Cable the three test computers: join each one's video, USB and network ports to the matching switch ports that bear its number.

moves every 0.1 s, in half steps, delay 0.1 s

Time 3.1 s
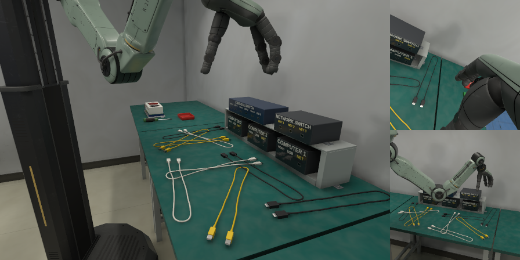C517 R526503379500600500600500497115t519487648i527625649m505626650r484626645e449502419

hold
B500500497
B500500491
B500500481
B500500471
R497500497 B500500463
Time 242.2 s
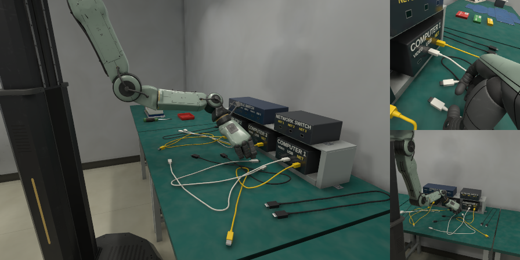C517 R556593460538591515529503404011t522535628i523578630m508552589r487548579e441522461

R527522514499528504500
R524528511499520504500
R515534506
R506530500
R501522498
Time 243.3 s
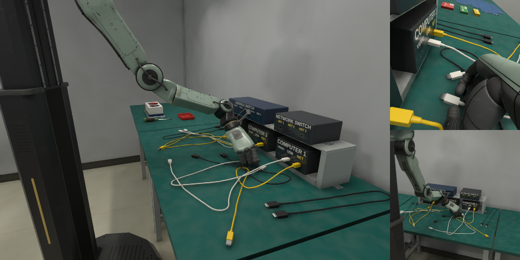C517 R562603462538592507511503401011t522535628i523578630m508552589r487548579e459513468

hold
Rt500503500i500495500
Ri500495500
Ri500495500
R500506500t501501498i501496498
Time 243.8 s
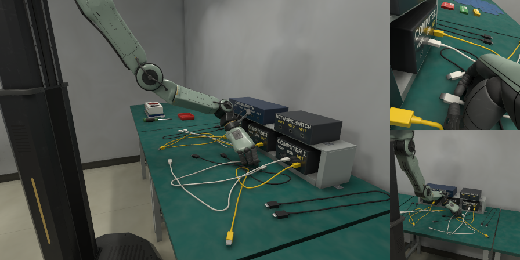C517 R562603462538592507511503401004t522539629i524572630m508552589r487548579e459513468

Rt502512494i503488493m500500497r500500498
Rt503521488i504480487m500500496r500500496
Rt503523487i504479486m500500496
Rt503524487i504477486m500500496r500500497
Rt503524487m500500496r500500497
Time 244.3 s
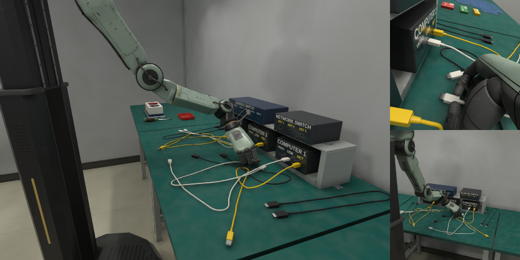C517 R562603462538592507511503401002t523541627i525570629m508553585r487548576e459513468

Rm500500496r500500497
Rm500500496r500501497
Rm500500496r500501497
hold
Rm500501497r500501497
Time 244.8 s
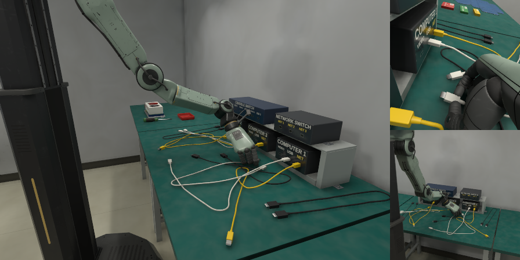C517 R562603462538592507511503401001t522542627i524570629m508553579r486549571e459513468

hold
hold
R497480503t503521489i504479488r500502499
R491458507t503519490i504480489
R486442533500494500500t502516492i503483490
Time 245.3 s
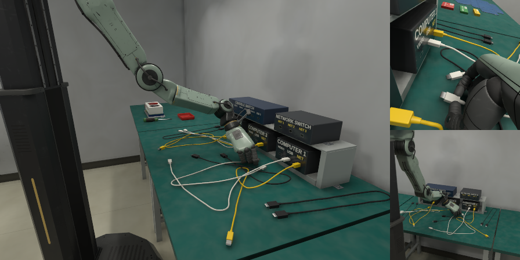C517 R562601462538592507511503401001t522541627i525570630m508554576r486551568e458514468

R478442565498488499500t503518491i503482489
R475458587496486501500i502483490
R478476596495486502500t503517492
R497494584497488501500
R515508563499492502500
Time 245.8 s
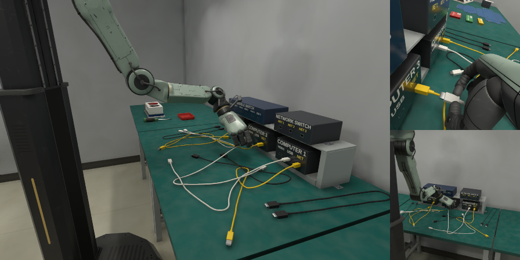C517 R556589480537593508520500402001t522541627i526569630m508554576r486552567e449517471

R525514537499494502500t503515493i502485491
R527510519
R517506506t503516492i502484490
Ri503484491
Rt502515493i501485491
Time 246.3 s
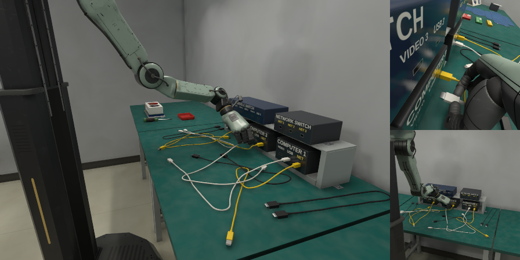C517 R562591490536593509525499403001t522541627i526569630m508554576r486552567e457512478

Rt503510496i498489494m500501499r500500499
Rt503506497i495493496
hold
Rt503507497i499494497
hold
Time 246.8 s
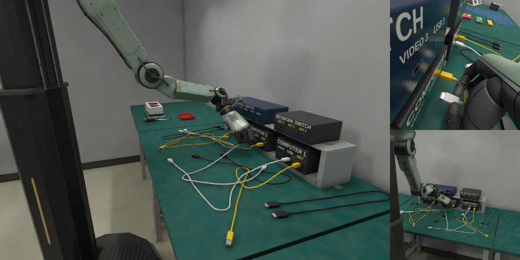C517 R562591490536593509525500403003t523539628i525569630m508555575r486552567e457512477

hold
hold
R506502500507498505500
R512502502511496510500
R515500501510496512500t501509496m500499501r500500501
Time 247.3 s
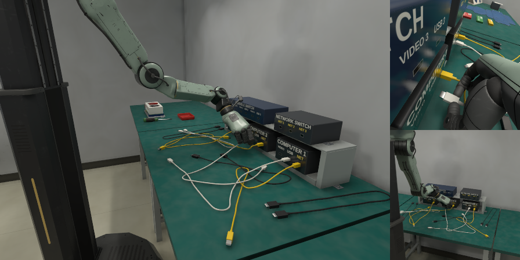C517 R562592490534593511525502403003t523539628i525569630m508555575r486552567e457512477

R513500500509496512500t501508497
R510500502506498507500
R508500503
R509500503
R509498503
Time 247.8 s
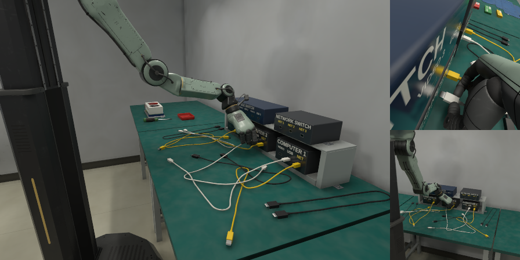C517 R565592491527595518527511404003t523540628i525569630m508554576r486552567e462510477

R508500503502504494500
R508500503504508489500t502510496i501492496
R505498504502506490500t503511495i502490495
Rt503513494i502488493
Rt504515493i503487492
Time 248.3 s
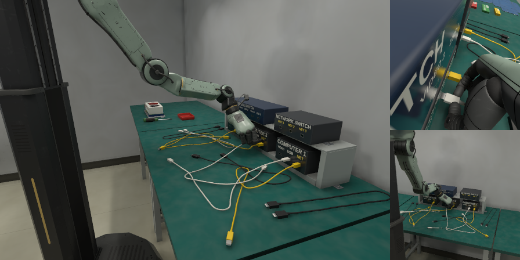C517 R566592491532593518524511404002t522540628i524570630m508554576r486552567e462509477

Rt503516493i503485491
Rt504520490i504481488
Rt505523488i505478485
R507498505499500497500t505524487
R509496505501500496500i505477484
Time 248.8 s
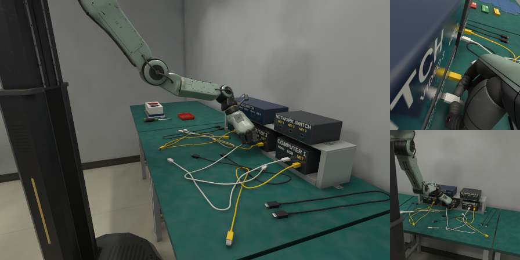C517 R566592491533593518524510403001t522541627i524570630m508554576r486552567e462509477

R509496505505502498500
R512496507503504497500
R514496507498504495500t504525486i505475484
R516494510499504496500
R517492511503504497500
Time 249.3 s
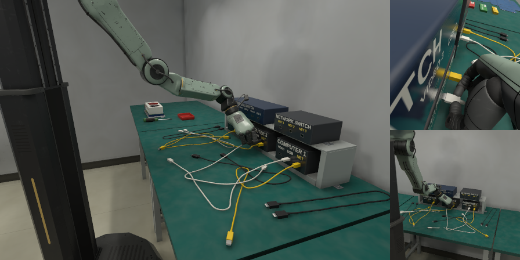C517 R567592491536592517521510403001t521542627i524570630m508554576r486552567e463509478

R517494511503502497500
R519494511499502496500
R519494511
hold
R519492511
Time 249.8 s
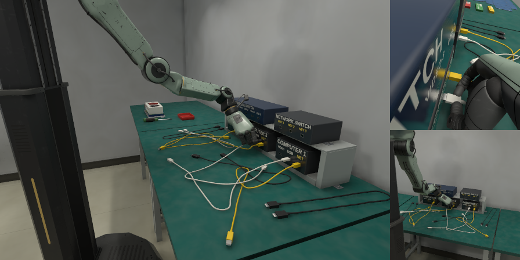C517 R567592492538591517518510402000t519543627i524570631m508554576r486552567e464508479

hold
hold
R519490511
R521488512
R521488512
R523486513503498499500
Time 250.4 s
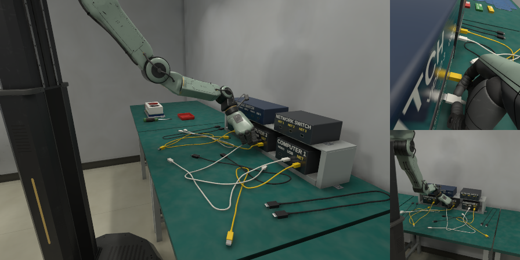C517 R568592492538591517518511402000t519543627i524570631m508554576r486552567e464508479

R524488515501500498500
hold
R525488513499498496500
R527488514
hold
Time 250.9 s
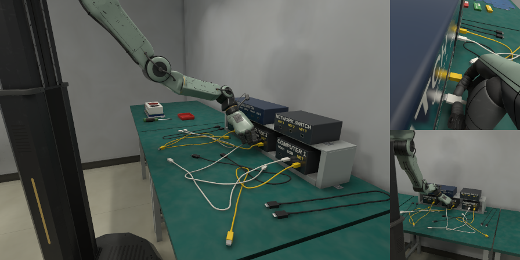C517 R568592492539591516516511402000t518543627i524570631m508554576r486552567e465507480

R527490514
hold
hold
R526492516501496496500
R526494516
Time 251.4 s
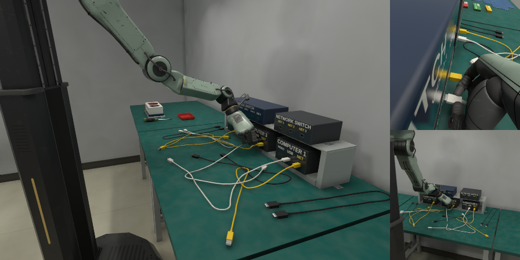C517 R568592492540590516515511402000t518543627i524571631m508554576r486552567e465507480

R525494518
R525494520501496496500
R527492520
R527490520499496496500
R527488519
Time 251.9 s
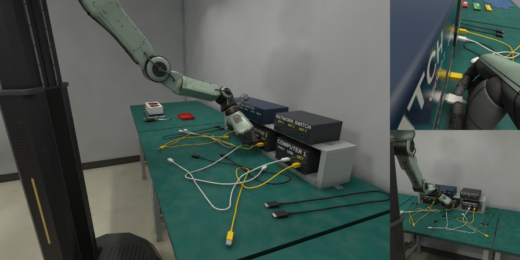C517 R568592492542589516515511402000t517544626i524571631m508554576r486552567e465507480

hold
hold
R528492517
hold
R528492517501494498500
hold
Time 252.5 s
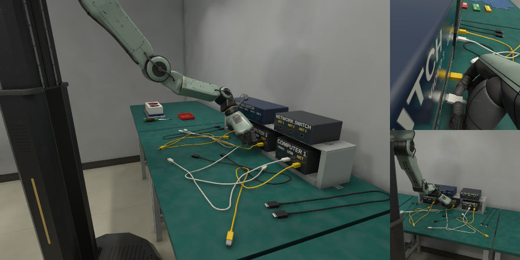C517 R568592493543589516515510402000t517544626i524571631m508554576r486552567e465507480

hold
R527490519
hold
R529488519501496498500
R530488522
R530490522501496498500
R529494519501496498500
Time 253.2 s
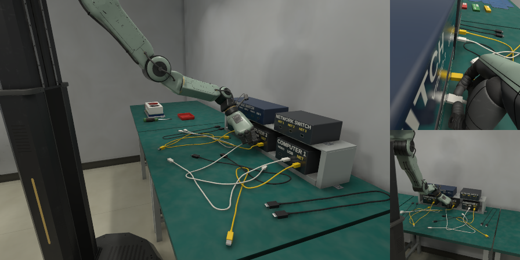C517 R569592493544589515514510402000t518544626i524571631m508554576r486552567e465506481

hold
R530492517
hold
hold
hold
R516496508496494499500t504512494i503485492
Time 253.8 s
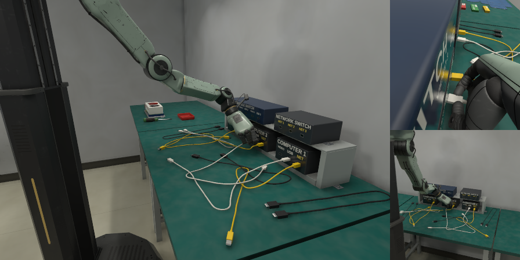C517 R569592493544589515513510401000t517544626i524571631m508554576r486552567e466506481

R504500499492494497500t501500500i500499500
R501500498492494499500t500499500i500501500
R499500497491494501500
R501502498494494500500
R501502498t500499500i500501500
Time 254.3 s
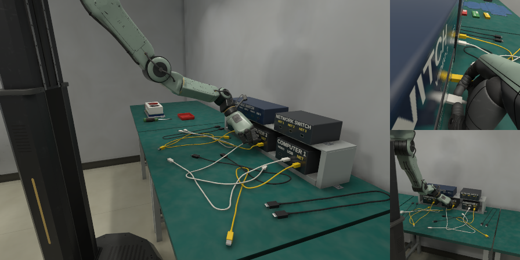C517 R569592493545589511516504401002t517542627i524573632m508554576r486552567e464507481

Rt500496500i500504500
Rt500496499i500505499
Ri499506500
Rt500501500
R499498496t501499501i499508500m500499503r500499503
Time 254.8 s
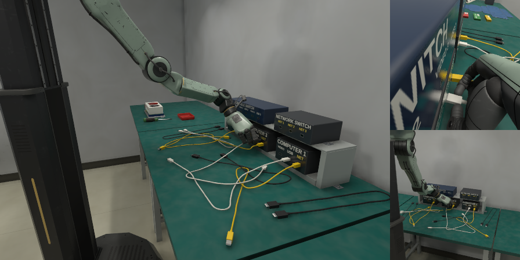C517 R569592493545589510518502402007t517538626i524574630m508554576r486552567e464507481

R490482492t503496502i499510500m500500507r500499506
R480464491t504495502m500500507r500499506
R468460488502498501500m500500507r500499506
R461462486500494500500i500497500m500499506r500498505
R456464482500492500500t501499500m500499505r500498505
